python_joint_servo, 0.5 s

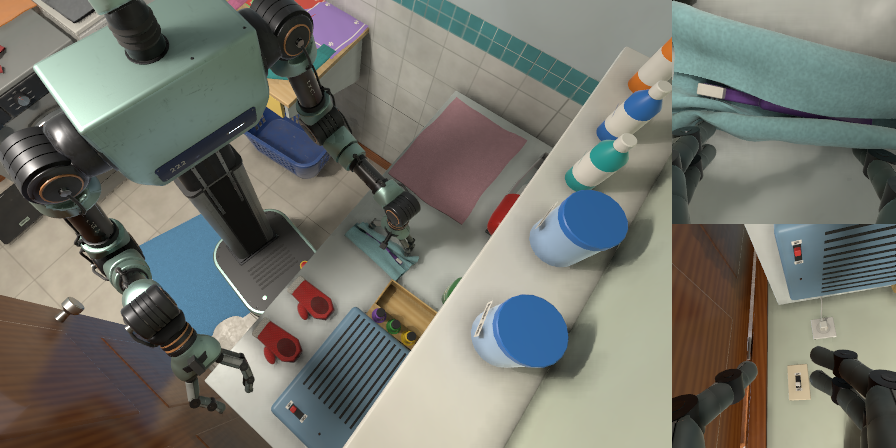R joints -4 12 137 7 -83 -81, 511 -260 1211, 77 0 -64, 0 100 0, 45, tips 0 -32 145, 12 31 146, -12 30 146. L joints 1 10 85 10 -86 14, 420 306 888, -1 0 -100, -96 -26 1, 119, tips 0 69 145, 12 -67 147, -12 -68 147. Torso joints 938. Base. Camera 617 -85 2033, -28 24 -93, 65 76 0
right.servo_j([-0.064, 0.207, 2.391, 0.124, -1.444, -1.419])
right.gripper.move(0.045)
right.move_thumb(0.000, -0.032, 0.145)
right.move_index(0.012, 0.031, 0.146)
right.move_middle(-0.012, 0.030, 0.146)
left.servo_j([0.022, 0.180, 1.482, 0.177, -1.509, 0.250])
left.gripper.move(0.119)
left.move_thumb(0.000, 0.069, 0.145)
left.move_index(0.012, -0.067, 0.147)
left.move_middle(-0.012, -0.068, 0.147)
torso.move(0.938)
base.move(0.000, 0.000, 0.000)

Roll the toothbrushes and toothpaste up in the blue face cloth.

right.move_index(0.012, 0.031, 0.147)
right.move_middle(-0.012, 0.031, 0.146)
left.servo_j([0.025, 0.146, 1.517, 0.147, -1.548, 0.262])
left.gripper.move(0.120)
left.move_thumb(0.000, 0.069, 0.146)
left.move_index(0.012, -0.068, 0.146)
left.move_middle(-0.012, -0.068, 0.146)
